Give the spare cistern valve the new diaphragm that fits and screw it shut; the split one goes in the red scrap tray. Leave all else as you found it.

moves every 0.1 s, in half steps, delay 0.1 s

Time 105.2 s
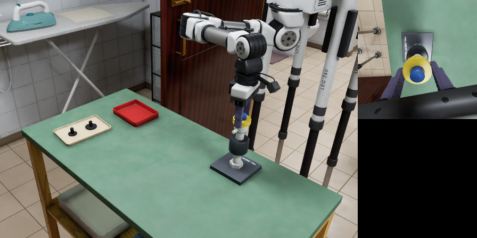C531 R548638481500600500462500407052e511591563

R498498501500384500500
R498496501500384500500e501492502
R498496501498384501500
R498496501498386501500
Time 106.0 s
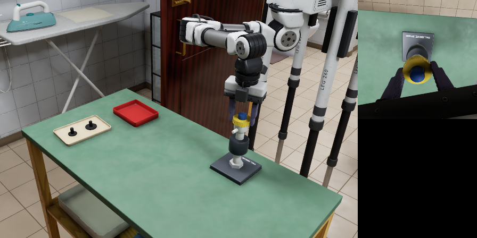C531 R548637481500600500594500467052e510594562

R499496503500430500500
R499496503500472500500
hold
hold
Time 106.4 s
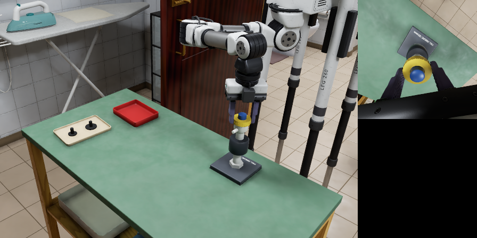C531 R548637481500600500600500508052e510596562

R500500500500500500500
hold
hold
hold
R500500500
hold
hold
hold
R500500500500500500515
R500500500500500500510
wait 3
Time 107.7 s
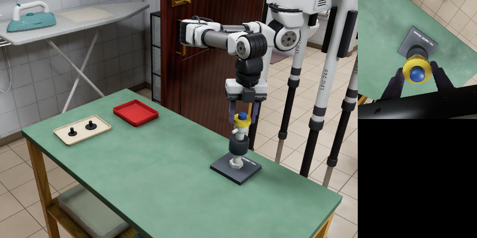C531 R548637481500600500600500508055e511596561

hold
hold
R500500500500530500500
R498498501500574500500e502460510
R499498503500606500500
